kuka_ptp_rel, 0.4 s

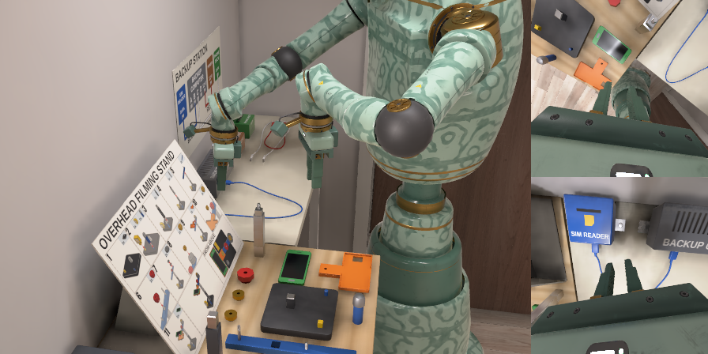R joints 55 13 -66 72 78 -103 88, 513 -75 82, 9 1 -100, -8 -100 -1, 20. L joints 78 49 -90 130 106 -105 115, 338 177 207, 0 -1 -100, 0 -100 1, 28. Torso joints 383. Base. Camera 656 1329 846, -16 -87 -47, -98 19 -1

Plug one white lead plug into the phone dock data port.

R: PTP_REL {A1 -3.79, A2 16.07, A3 0.66, A4 18.56, A5 6.83, A6 -2.43, A7 -24.38}
L: PTP_REL {A1 0.02, A2 -0.05, A3 -0.01, A4 -0.02, A5 0.02, A6 -0.02, A7 0.04}
